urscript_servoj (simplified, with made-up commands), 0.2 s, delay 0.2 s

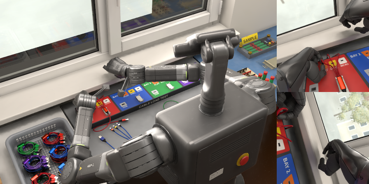R joints 71 17 -81 74 2 -51 43, 698 -40 106, 59 -28 -76, 74 55 38, 5, tips 17 32 107, 18 62 108, 7 43 74, -10 40 66, -21 39 59. L joints 42 24 -39 85 25 -55 49, 624 116 34, 16 -36 -92, -99 -10 -13, 0, tips 16 -37 106, 19 -54 109, 6 -45 63, -10 -43 56, -22 -42 51. Torso joints 244. Base. Camera -482 551 1160, 64 -39 -67, -52 -85 0
right: servoj([1.2406, 0.2905, -1.4180, 1.2973, 0.0434, -0.8965, 0.7467])
right: rq_move(241)
right: set_thumb([0.017, 0.032, 0.107])
right: set_index([0.018, 0.062, 0.108])
right: set_middle([0.007, 0.043, 0.074])
right: set_ring([-0.010, 0.040, 0.066])
right: set_little([-0.021, 0.039, 0.059])
left: servoj([0.7338, 0.4126, -0.6795, 1.4865, 0.4354, -0.9575, 0.8542])
left: rq_move(255)
left: set_thumb([0.016, -0.037, 0.106])
left: set_index([0.019, -0.054, 0.109])
left: set_middle([0.006, -0.045, 0.063])
left: set_ring([-0.010, -0.043, 0.056])
left: set_little([-0.022, -0.042, 0.051])
set_torso([0.244])
set_base([0.000, 0.000, 0.0000])

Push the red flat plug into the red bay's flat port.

right: servoj([1.2405, 0.2917, -1.4177, 1.3007, 0.0417, -0.8985, 0.7478])
right: rq_move(243)
right: set_index([0.017, 0.062, 0.108])
right: set_middle([0.007, 0.043, 0.073])
left: servoj([0.7462, 0.4662, -0.6616, 1.5256, 0.4890, -0.9801, 0.8149])
left: rq_move(246)
left: set_thumb([0.017, -0.032, 0.106])
left: set_index([0.019, -0.060, 0.109])
left: set_middle([0.006, -0.045, 0.065])
left: set_ring([-0.010, -0.043, 0.057])
left: set_little([-0.022, -0.041, 0.052])
set_base([0.000, 0.000, -0.0002])
